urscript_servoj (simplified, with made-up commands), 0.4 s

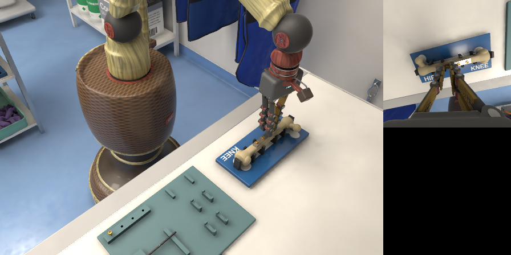R joints 15 16 21 80 0 63 -165, 633 -157 78, 0 0 -100, -49 -87 0, 14. Torso joints 46. Base. Camera 757 -825 730, -34 61 -72, 88 48 0
servoj([0.2573, 0.2800, 0.3746, 1.3884, 0.0024, 1.0927, -2.8824])
rq_move(228)
set_torso([0.046])
set_base([0.000, 0.000, 0.0000])

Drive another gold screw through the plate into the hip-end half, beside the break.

servoj([0.2586, 0.2776, 0.3755, 1.3904, 0.0055, 1.0899, -2.8850])
rq_move(255)
